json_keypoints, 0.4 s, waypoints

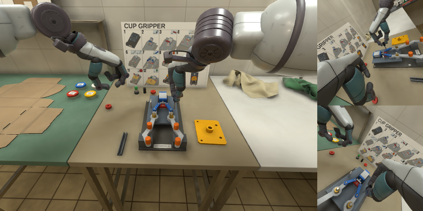R 721 -50 101, 2 2 -100, 96 26 2, 0, tips 22 44 153, 24 73 155, 9 55 79. L 743 187 115, 0 0 -100, -57 82 0, 8, tips 24 -38 133, 26 -78 136, 8 -54 93. Base. Camera 266 2 390, 80 2 -60, 2 -100 0
{"right": {"points": [718.5, -52.8, 221.0, 711.0, -53.1, 100.8, 730.3, -47.8, 101.2], "thumb": [21.5, 44.4, 152.8], "index": [24.0, 72.8, 154.8], "middle": [9.0, 55.4, 79.0]}, "left": {"points": [743.2, 186.1, 235.0, 735.2, 197.9, 115.0, 750.9, 175.3, 114.9], "thumb": [23.9, -38.2, 133.2], "index": [26.1, -78.1, 135.6], "middle": [8.2, -54.2, 92.9]}, "base": [0.0, 0.0, 0.000]}

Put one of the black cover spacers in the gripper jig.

{"right": {"points": [718.6, -52.8, 191.6, 711.0, -53.1, 71.4, 730.3, -47.8, 71.8], "thumb": [22.3, 53.2, 150.2], "index": [25.0, 65.0, 152.1], "middle": [9.0, 55.4, 78.9]}, "left": {"points": [743.3, 186.1, 234.8, 735.4, 197.8, 114.8, 751.0, 175.3, 114.7], "thumb": [23.8, -38.1, 133.5], "index": [26.1, -78.3, 135.5], "middle": [8.2, -54.3, 93.1]}}
